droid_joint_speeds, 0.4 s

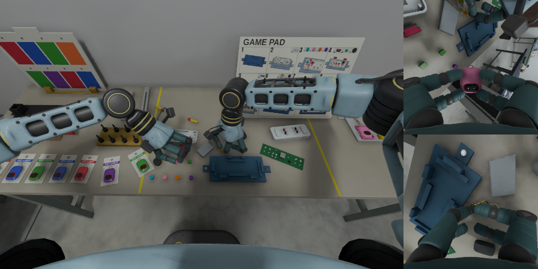R joints 90 28 -109 96 99 -76 32, 412 -84 797, -21 0 -98, 82 55 -18, 0, tips 1 1 132, 19 13 106, -19 13 106, -19 -13 106. L joints 66 55 -80 117 113 -63 116, 341 49 877, -30 -64 -71, -30 -64 71, 22, tips 18 19 107, 19 -19 107, -19 -17 106, -19 17 106. Torso joints 637. Base. Head 0 56. Camera 125 1 1325, 56 0 -83, 0 -100 0

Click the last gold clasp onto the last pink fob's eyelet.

[-0.01, -0.01, 0.00, -0.01, 0.00, 0.00, 0.00, 1.00, 0.000, -0.003, 0.000, 0.000, 0.000, 0.000, 0.000, 0.000, 0.000, 0.000, 0.000, 0.000, 0.00, 0.00, 0.00, -0.01, 0.00, 0.00, 0.00, 0.93, 0.000, 0.000, 0.000, 0.000, 0.000, 0.000, 0.000, 0.000, 0.000, 0.000, 0.000, 0.000, 0.000, 0.000, 0.000, 0.000, 0.00, 0.00]
